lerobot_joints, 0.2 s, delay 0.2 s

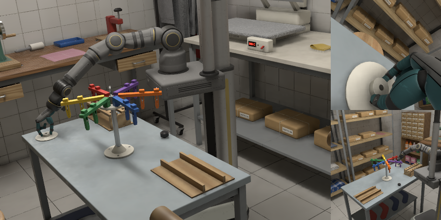R joints 6 81 28 48 -61 24 40, 696 66 17, 0 -1 -100, 100 0 0, 14, tips 13 21 104, 13 58 105, 6 36 59. Torso joints 579. Base. Camera 685 2015 775, -25 -90 -35, -95 30 -9
{"j1.pos": 6.2, "j2.pos": 81.1, "j3.pos": 27.6, "j4.pos": 47.9, "j5.pos": -60.8, "j6.pos": 24.1, "j7.pos": 40.1, "grip.pos": 17, "thumb_x.pos": 13.1, "thumb_y.pos": 21.0, "thumb_z.pos": 104.4, "index_x.pos": 13.2, "index_y.pos": 58.4, "index_z.pos": 105.0, "middle_x.pos": 5.5, "middle_y.pos": 36.4, "middle_z.pos": 59.4, "t1.pos": 579.3, "forward.pos": 0.0, "left.pos": 0.0, "turn_left.pos": 0.0}

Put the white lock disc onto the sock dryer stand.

{"j1.pos": 6.7, "j2.pos": 68.9, "j3.pos": 26.8, "j4.pos": 59.9, "j5.pos": -61.4, "j6.pos": 26.1, "j7.pos": 46.4, "grip.pos": 0, "thumb_x.pos": 14.0, "thumb_y.pos": 33.0, "thumb_z.pos": 101.4, "index_x.pos": 14.9, "index_y.pos": 45.9, "index_z.pos": 102.3, "middle_x.pos": 5.5, "middle_y.pos": 36.4, "middle_z.pos": 54.7, "t1.pos": 580.3, "forward.pos": 0.0, "left.pos": 0.0, "turn_left.pos": 0.0}
